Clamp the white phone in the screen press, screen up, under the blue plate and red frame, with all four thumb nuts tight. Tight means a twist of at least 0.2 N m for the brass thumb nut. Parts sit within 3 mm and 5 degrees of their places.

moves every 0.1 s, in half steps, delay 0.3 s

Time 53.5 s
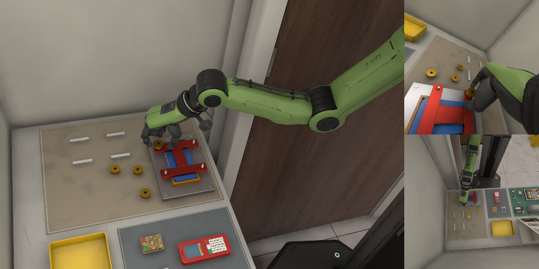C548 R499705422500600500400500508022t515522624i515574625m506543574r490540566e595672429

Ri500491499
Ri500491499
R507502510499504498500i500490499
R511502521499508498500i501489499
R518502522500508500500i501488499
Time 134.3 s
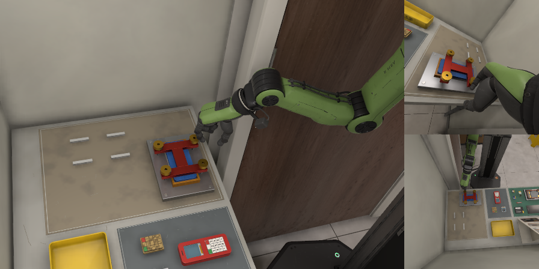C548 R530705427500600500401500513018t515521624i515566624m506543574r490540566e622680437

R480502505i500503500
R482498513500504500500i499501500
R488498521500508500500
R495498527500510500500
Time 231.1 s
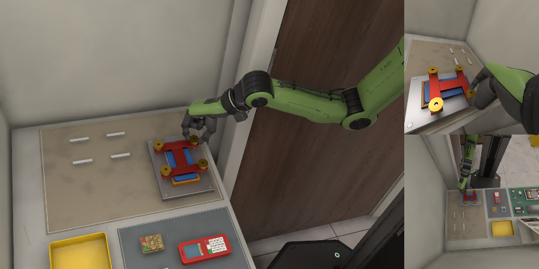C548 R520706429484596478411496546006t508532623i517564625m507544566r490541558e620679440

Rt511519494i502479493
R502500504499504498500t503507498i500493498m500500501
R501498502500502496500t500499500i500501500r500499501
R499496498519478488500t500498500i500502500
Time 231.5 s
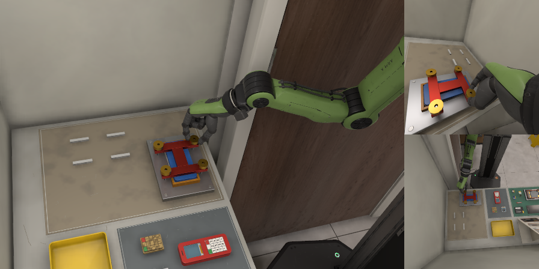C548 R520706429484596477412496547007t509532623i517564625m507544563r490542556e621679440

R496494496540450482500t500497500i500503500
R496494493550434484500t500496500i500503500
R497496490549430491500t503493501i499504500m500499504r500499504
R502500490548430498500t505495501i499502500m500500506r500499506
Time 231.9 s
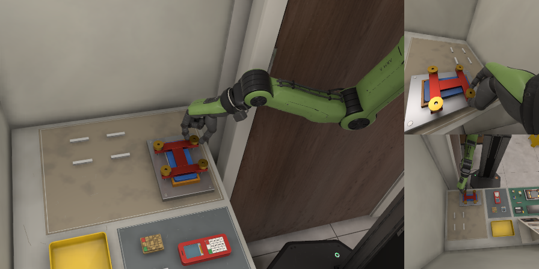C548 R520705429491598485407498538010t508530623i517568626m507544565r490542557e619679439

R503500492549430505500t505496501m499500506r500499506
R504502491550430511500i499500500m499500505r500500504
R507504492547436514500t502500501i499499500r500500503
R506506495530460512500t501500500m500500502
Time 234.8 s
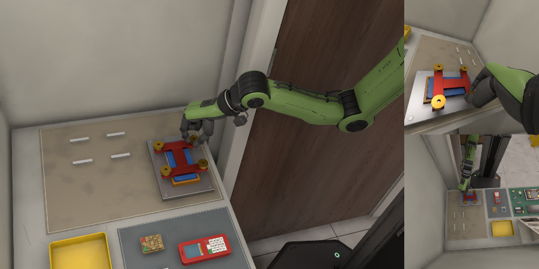C548 R519706427491599487406496533001t521536622i516559624m506545562r490544555e617679438

Rt497498499i500500499
Rt494495500i499503499m500499503r500499503
R500500500t491492501i499504500m500499506r500497506
Rt490492501i499505500m500500506r500497507
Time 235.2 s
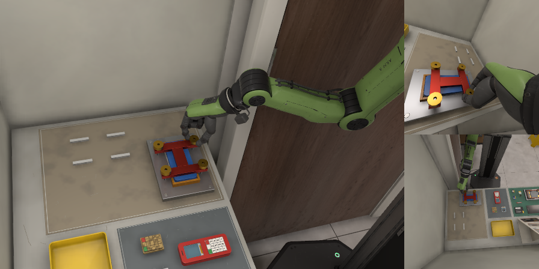C548 R520706429491599487406496534009t525532623i516566625m506545562r490544555e618679439

Rt495495501m500501504r500498506
Ri500501501m500501504r500500504
Rt501500501m500500502r500500503
R499498498498502496500m500500502
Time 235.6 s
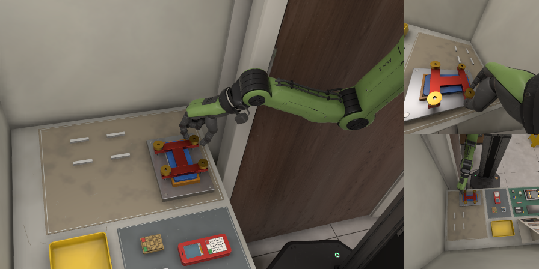C548 R520706429492599488406496534020t514523624i515571625m506545569r490540563e618679439

R498496496508490494500m500500502
R497494495525464492500
R498496492540444491500m500500502
R500498491544436494500
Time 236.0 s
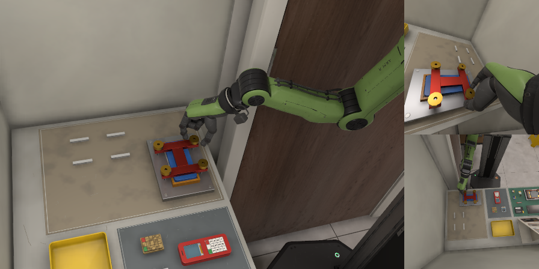C548 R520705429494599489405498531020t515523625i515571626m506544572r490540566e616678438

R503500492545436500500m500499501
R503500492544436507500m500499501
R504502494535450507500t500501500
R503504496
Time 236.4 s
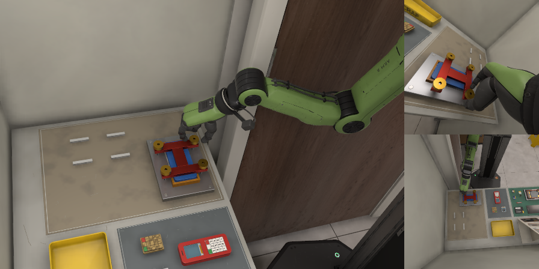C548 R520705428497599514400498494020t515523625i515571626m507544573r490540566e614678436

R499504498t500506500i500493500
hold
R500502500498504501500t500506500i501492500
R501500502496506502500t500505500i501492500
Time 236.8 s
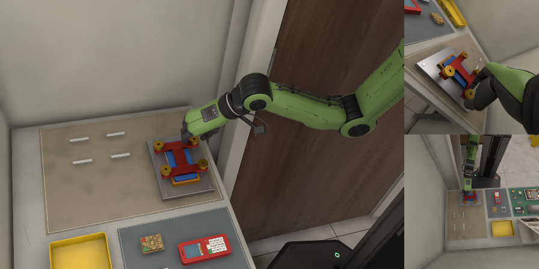C548 R520705428487594531406498466018t515524625i515571626m507543574r490540566e617679434

R500500504496506502500t500506498i501492498
R500502504t502516494i503482493m500500497r500500497
R500502504491512500500t503526490i505473488
R501500506480528496500t503528489i505472487m500500497r500500497
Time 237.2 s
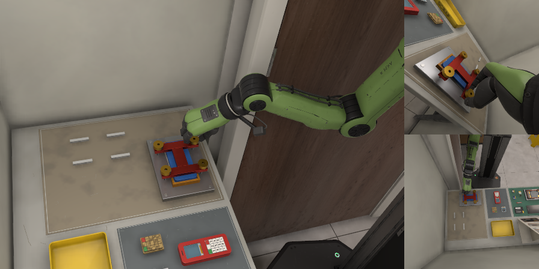C548 R520705428487595529405497469010t515528625i515565627m507543574r490540566e617679434

R499498507472540494500m500500497r500500497
R500498509469544495500i505472488m500500497r500500497
R503498510469544500500t506527490m500500497r500500497
R503500510470546502500t508527490m500500497r500501497
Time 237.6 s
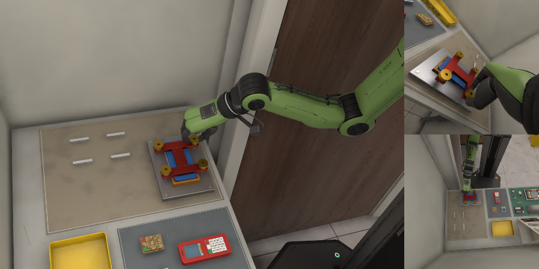C548 R520706428492597521402496482008t513530624i515563625m507544571r490540563e617679435

R504500509468546503500
R504500509469544504500t510527490m500500497r500501498
R506500508469542509500
R507502510466542512500t512527490m500500497r500501498
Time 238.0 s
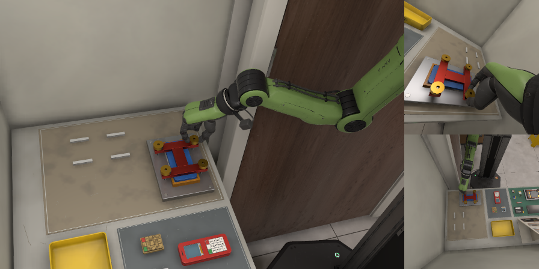C548 R519706429496600501401496514008t510530624i519563626m507544567r490541559e616679437

R508502512474534511500
R507500510487518506500
R505500511496506502500t509525490m500501499r499501500
R504500509
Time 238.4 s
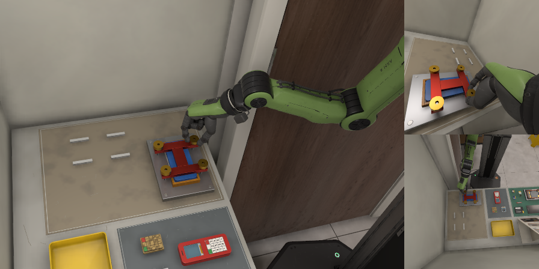C548 R520706428486597480410496543006t514532624i520563626m507544564r490542556e619679439

hold
R504500504499502498500t504513496i499484495
R501498502498504496500t498500500i501500500m500499500r501499500
R499496498509490491500t497499500i501501500
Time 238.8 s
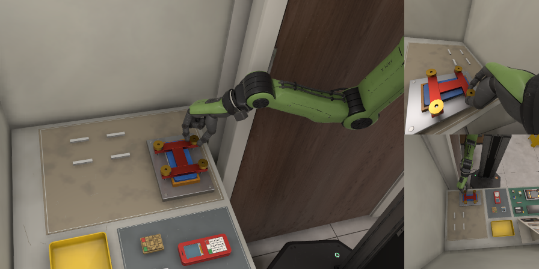C548 R520706429483596477412496547008t516531624i519563626m507545562r489543556e621679440

R497494495530462485500t498498500i501502500
R496494491546440484500t499497499i501502499
R496496491549432487500t500494500i499504499m500500503r500499502
R499498489548430494500i498505499m500499506r500499505
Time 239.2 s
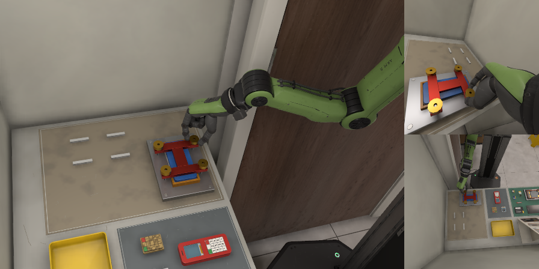C548 R520705429491598485407498538011t514529624i520567626m507544562r490542556e618679439

R502500490549430500500i497503500m500499507r500498506
R504502491548430507500i497501500m500500506r500499506
R507502492549432514500m500501505r500500505
R506504495540448514500t501502500i499499500m499501504
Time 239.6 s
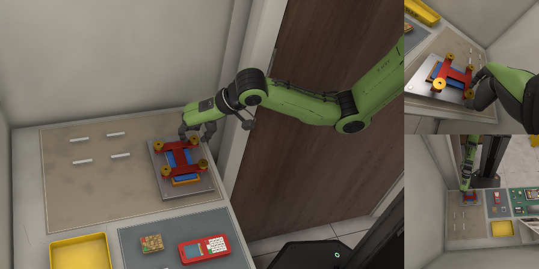C548 R520705428497599514400498494018t514524624i518571625m507543567r490541560e614678436

R503504496520474508500t501500500i499499500
R501504497t500504500i499495500
Rm500500501
R498502501497504499500i500495500
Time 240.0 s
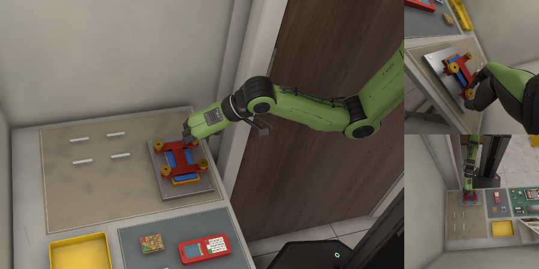C548 R520705428477589539412498452018t515524624i516571625m506544574r490541566e620680433

R497502504496506502500t500503500i500494500
R497500504496504502500t500503500i500494500
R501502502498504501500t500499500i500498499
R499500503492512497500t501509498i502489497m500500499r500500499
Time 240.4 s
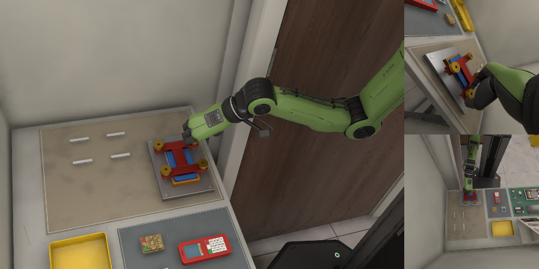C548 R520706428478590538411498454012t515528624i515566626m506543574r490541566e620680433

R498500505480526492500t502520493i503479492m500500497r500500497
R498498505471538490500t503527490i505472488
R498498505469542491500m500500497r500500497
R499498507468544494500i505473488m500500497r500500497
